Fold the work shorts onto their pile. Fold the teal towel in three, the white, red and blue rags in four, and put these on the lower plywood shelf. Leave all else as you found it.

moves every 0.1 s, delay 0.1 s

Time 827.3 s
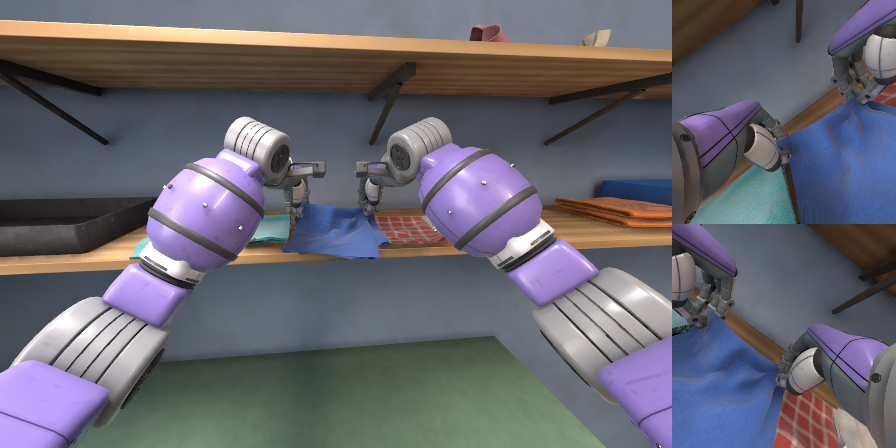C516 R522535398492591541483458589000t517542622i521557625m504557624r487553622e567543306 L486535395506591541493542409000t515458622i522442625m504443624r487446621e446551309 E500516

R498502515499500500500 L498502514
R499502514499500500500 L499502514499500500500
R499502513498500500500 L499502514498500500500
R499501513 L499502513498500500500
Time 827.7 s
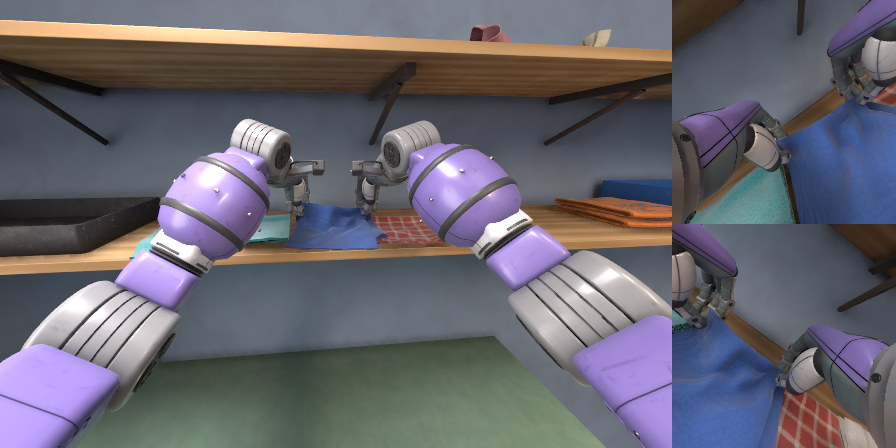C516 R522536405492592538483461591000t517542622i521557625m504557624r487553622e559537307 L485536402506592538493539408000t515458622i522442625m504443624r487446621e450545309 E500516

R499501512499500499500 L499502511
L498501507
R499500502 L499500503500500500500
hold
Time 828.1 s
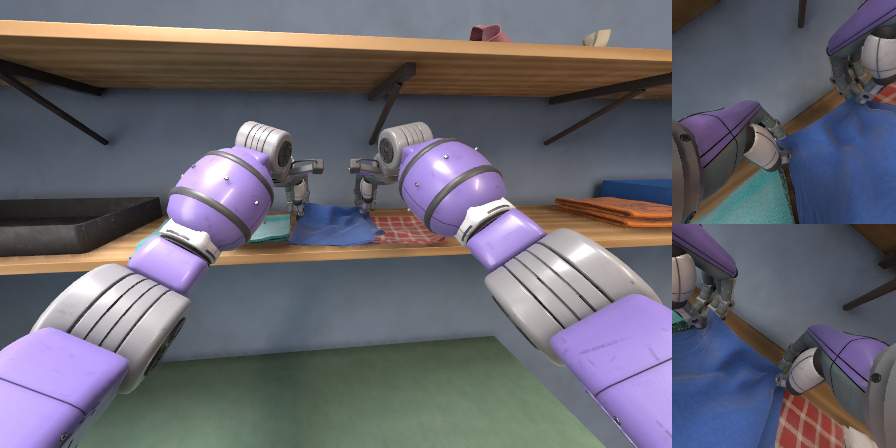C516 R521536408492593536483463591000t517542622i521557625m504557624r487553622e555534307 L485537406506593537493537407000t515458622i522442625m504443624r487446621e452542309 E500516

hold
R500500502 L500500501
R500500503t500507497i499494498m500498499r500502500 L500501503t501493498i499508498m500501500r500498500
R499500503t499497500i500501499m500503500r500507500 L500501503t501504501i499500500m500497501r500494500
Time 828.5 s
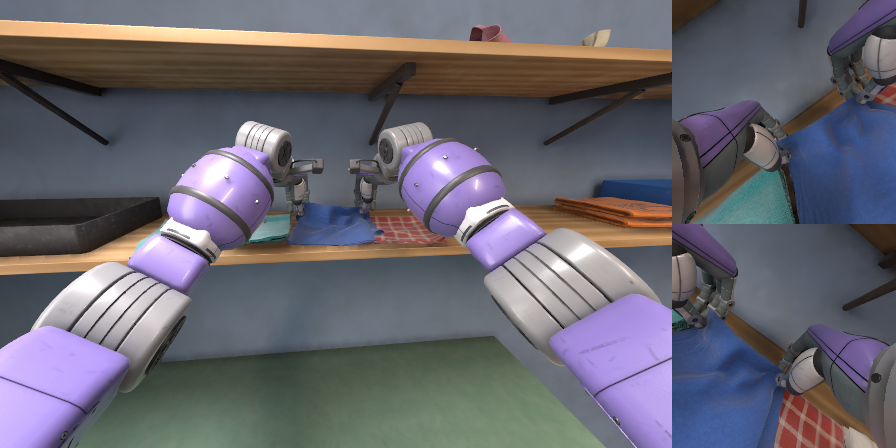C516 R521537409492593537483463591000t517542622i521557625m504557624r487553622e554533307 L485537406506593537493537407000t515458622i522442625m504443624r487446621e452542309 E500516

R500500503t499492502i500503501m500504501r500508500 L500501503t500509502i499497500m500496501r500493500
R500500503500500501500t498486502i500508501m500509501r500509499 L500501503500500499500t500514502i499492500m500492501r500490500
R499500503t499490502i500505501m500504501r500505500 L500502503t500508501i500496500m500497501r500497500
R499500503t500491500i500507500m500506500r500507500 L500502504t500508500i500493500m500494500r500494500
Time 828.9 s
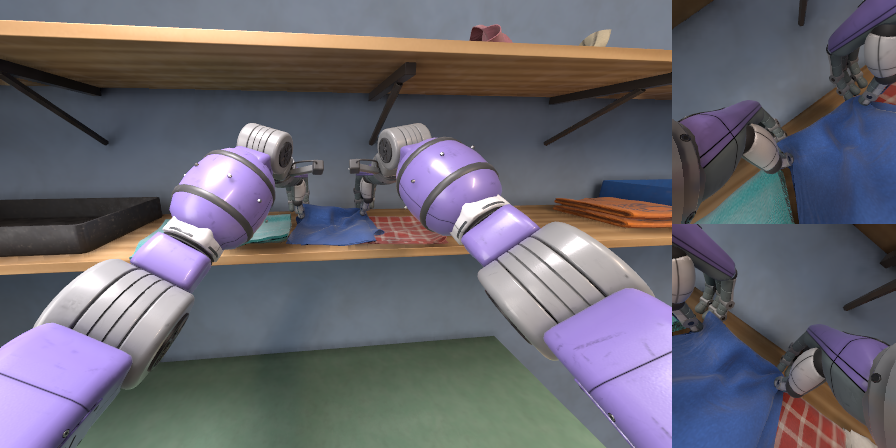C516 R521537410492593536483463591016t515532624i521562625m504563625r487562621e552532307 L485537407507593537493537407016t515468624i521438625m504437625r487437621e453541309 E500516

R499500503t500496500 Lm500496500r500496500
R500500502i500503500r500504500 L500500502
Lr500498500
hold
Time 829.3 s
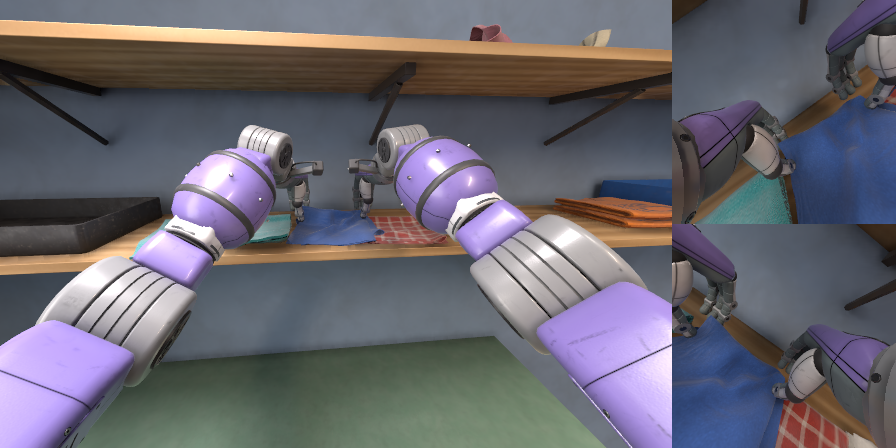C516 R521537411492593536483463591025t515527624i521567625m504567625r487567622e550530307 L485538408507593537493537407025t515473624i521433625m504433625r487433621e454540309 E500516

hold
R499500504501500500500t500499500i500501500m500501500r500501500 L499501503501500501500m500499500r500499500
R499500507502500500500 L499501506502500501500t500501500i500499500
R498499508503500500500m500501500r500501500 L499501508503500500500m500499500r500499500
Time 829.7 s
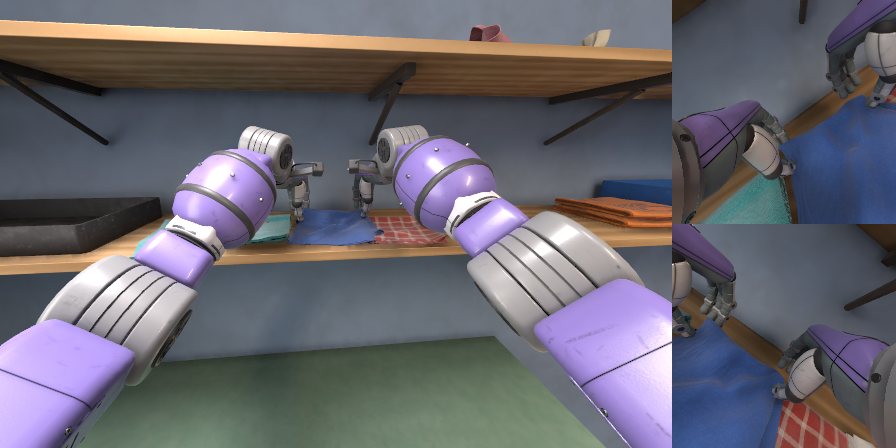C516 R521537413492592537483462591027t515526624i521568625m504568625r487568622e549530306 L485538409506592537493538408026t515474624i521432625m504432625r487432621e454540309 E500516

R498500509504500500500t500499500i500501500m500501500r500501500 L499501509504500500500t500502500i500499500m500499500r500499500
R498500511505500500500m500501500 L499500510505500501500
R499499511506500500500e479484494 L500498510506500501500
R500496510507501500500e494497498 L499495510507500501500
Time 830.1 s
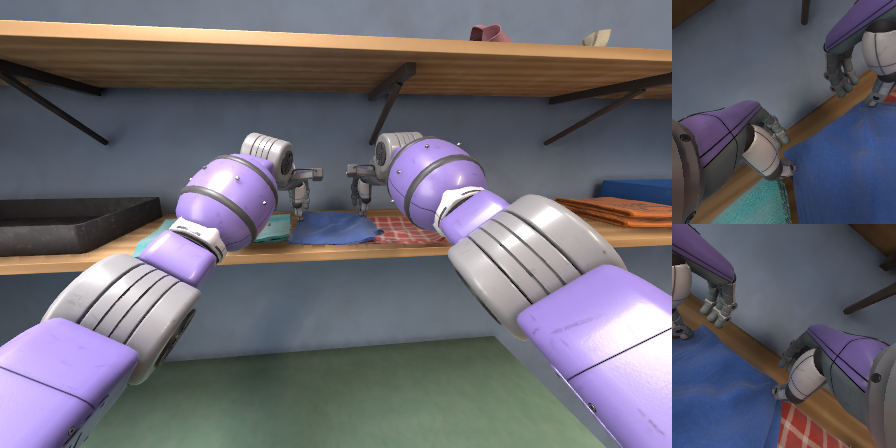C516 R520536417491590543483456588029t515525624i521569625m504569625r487569622e544526305 L485538414506590543493544410029t515475624i521431625m504431625r487431621e455540309 E500516

R500494508508501501500e513514505 L499493508508500501500
R500492505508500501500e521519506 L500490505508500500500
R500490502508500501500 L500488502507500500500
R500490499506500500500 L500488499506499501500
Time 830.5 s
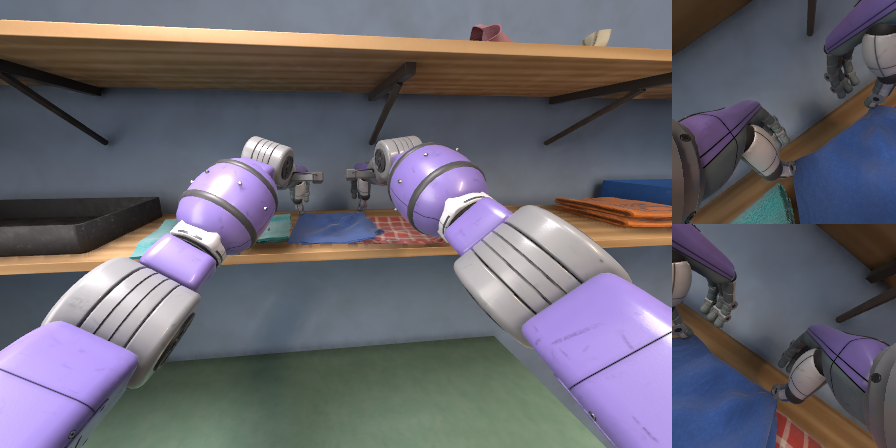C516 R520532420491584554484445582029t515525624i521569625m504569625r487569622e548530306 L484534417505584554492554416030t515476624i521431625m504431625r487431621e454541309 E500516

R500490497505500500500 L500488497505500501500
R500489496504499501500 L500489496504500500500
R501492495504499501500 L500490496504500500500
R501493495503500500500 L501491495504500500500
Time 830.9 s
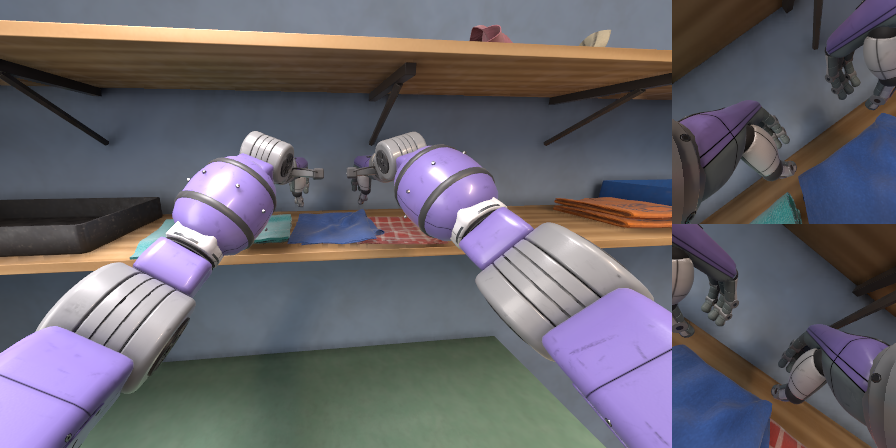C516 R520528419490580559484440579029t515525624i521569625m504569625r487569622e552532307 L484529416505581559492559420030t515476624i521431625m504431625r487431621e453542309 E500516

R500492494503500500500 L501492494503500500500
R500492493503500501500 L500492492503500500500
R500494492502500501500 L501493492
R501496495501500500500 L501496496501500500500
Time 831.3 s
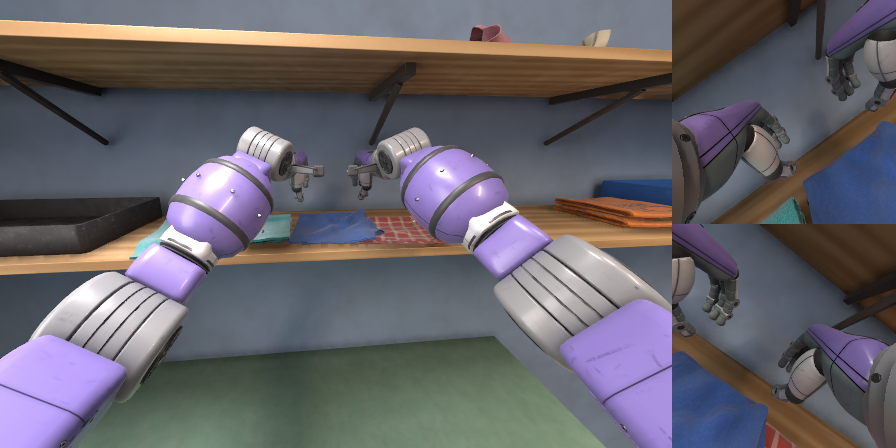C516 R520525416490577563485436576029t515525624i521569625m504569625r487569622e559536307 L485525413505578563492563423030t515476624i521431625m504431625r487431621e450545309 E500516

L500498499
hold
hold
R502498490501500500500t500498500i500502500m500502500r500502500 L501498489501500501500t500501500i500498500m500498500r500498500
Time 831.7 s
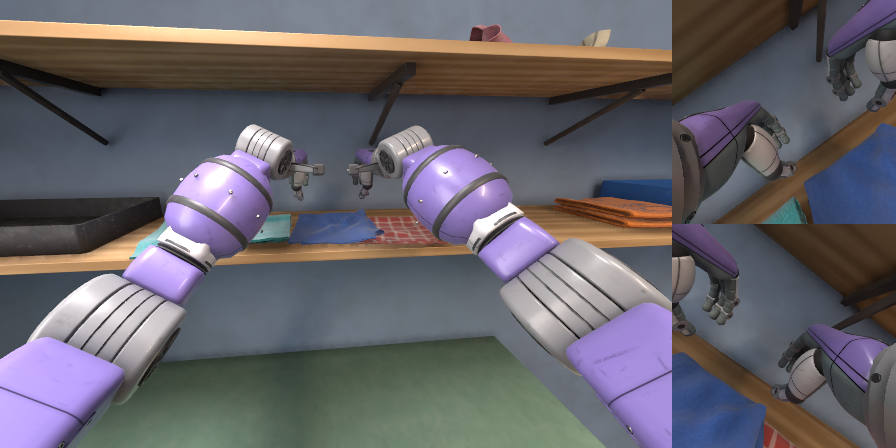C516 R520524415490577563484436575029t515525624i521569625m504569625r487569622e559536307 L485525412505577563492563423030t515476624i521431625m504431625r487431621e450545309 E500516

R504497480t500497500i500503500m500503500r500503500 L502497478t500503500i500497500m500497500r500497500
R506497474501500500500t500497500i500503500m500503500 L502496473502500500500i500497500m500497500r500497500e484514497
R506496473502500501500r500502500 L500496471t500503500i500497500m500497500r500497500
R506497471t500497500i500502500m500502500r500503500 L499497469501500500500t500503500i500497500
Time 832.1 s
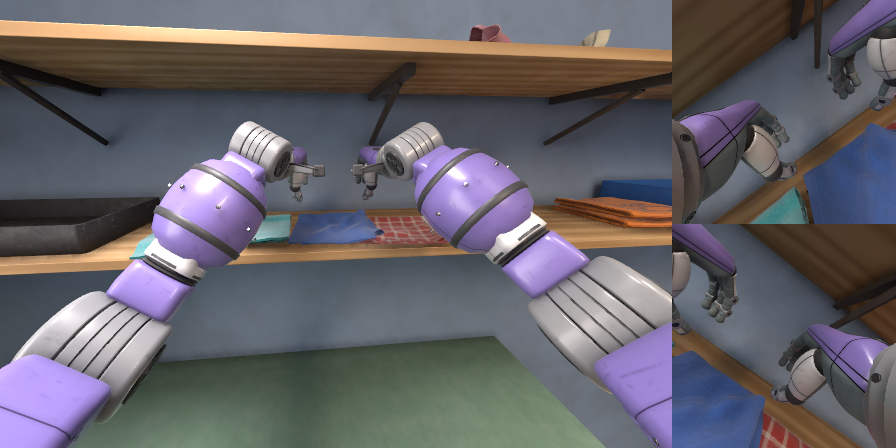C516 R522523406490575565485434574035t515522624i521572625m504572625r487572622e569542306 L485523402504576565492565425036t514478624i521428625m504428625r487427622e444551309 E500516

R507499469501500500500i500502500m500502500 L499498468501500500500i500497500m500497500r500497500
R509497466502500500500t500496500i500504500m500504500r500503500e528509491 L499497467501500501500t501503500i500497500m500497500r500497500
R510498464t500498500i500502500m500502500e529508490 L498498464502501501500t501503500m500497500r500497500
R510500463501499501500t500497500i500503500m500503500r500503500e526508489 L496499463501502500500t500503500i500498500m500497500r500497500
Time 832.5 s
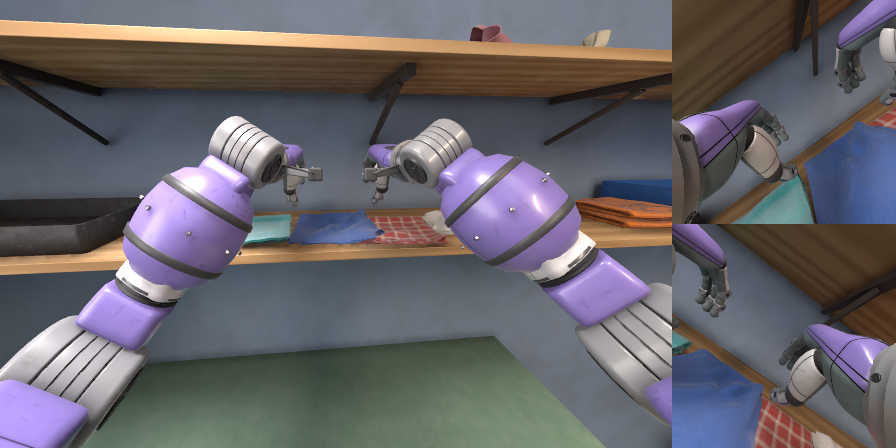C516 R525522391490573567485432572042t514519624i521575626m504575625r487576622e581546302 L484522388504574568491568427042t515482624i521424625m504424625r487424622e438557307 E500516

R510501461 L493501463500503499500t500503500i500498500
R511499461t501497500i500503500m500503500r500503500 L492498464500503499500i500497500m500498500r500498500
R513501461 L491501464500504500500t500503500m500498500r500498500
R513501463499500501500t500497500i500503500m500502500r500502500 L490501466500504500500i500498500r500498500
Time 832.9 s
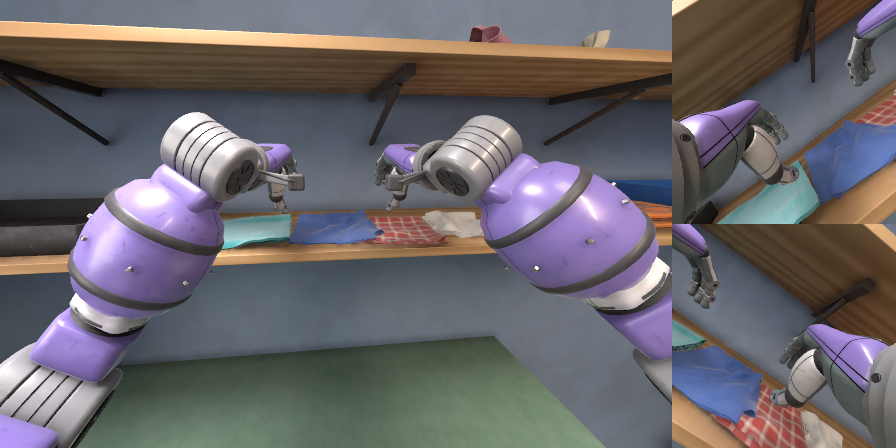C516 R530522375489572568485431571047t515516624i521578626m504578625r487579622e592550296 L481522372508573568489569428048t515484624i521422625m504422625r487421622e431563304 E500516

R513501464500500501500m500502500r500502500 L488501469500504499500t500503500i500498500m500498500r500498500
R513502466t500497500i500502500m500502500r500502500 L487501471500503499500r500498500
R513501469i500502500m500502500r500502500 L487502473500503499500i500498500m500498500r500498500
R512502472499500501500t500498500e519499485 L487502475500503499500
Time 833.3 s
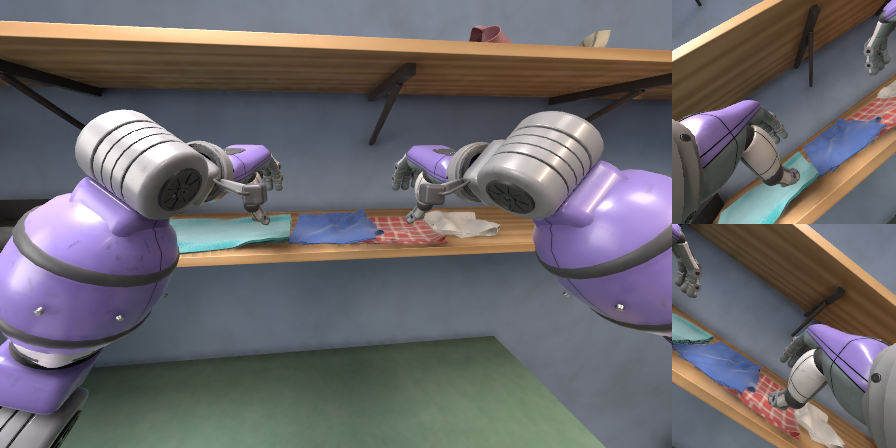C516 R535522362488572569486430570052t515513624i521580626m504580625r487581622e598552291 L476522361511572568486569429052t515487624i521420625m504420625r487419622e426565301 E500516

R511503474t500498500i500502500m500502500r500502500 L488502478499503500500t500502500i500498500m500498500r500498500
R510502476500499501500 L489502480500502500500
R510501479 L489502483500502500500
R506501487 L493501490
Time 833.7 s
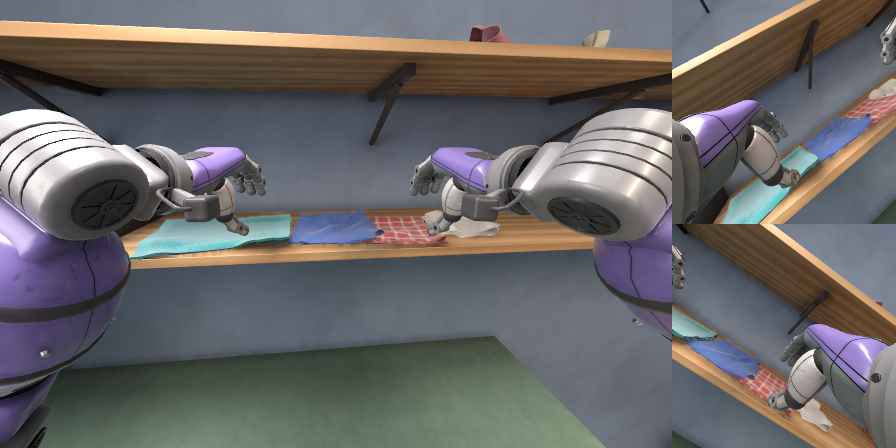C516 R539523350486571569486430570056t515512624i521582626m504582625r487583622e606552284 L471523351515572568484570430056t515489624i521418625m504418625r487417621e419568297 E500516

hold
hold
hold
R510500502499502500500t500501500r500499500 L500500500
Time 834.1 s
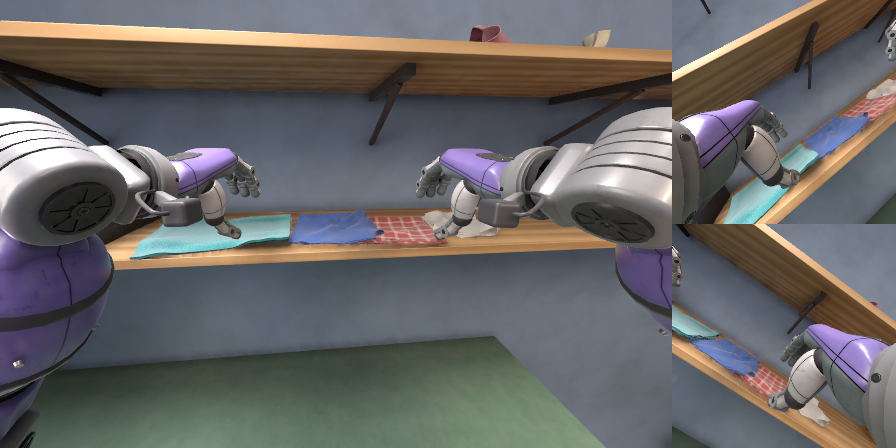C516 R540523348486572568486430570056t515511624i521582626m504582625r487583622e608552282 L470523350515572568483569430056t515489624i521418625m504418625r487417621e418569296 E500516

R520500504498503500500t500503500i500497500m500497500r500497500 L500500499
R526499505497503499500t500505500i500498500m500499500
R528499507497503499500t500502500i500498500m500498500
R529500509497504500500t500502500i500498500r500498500
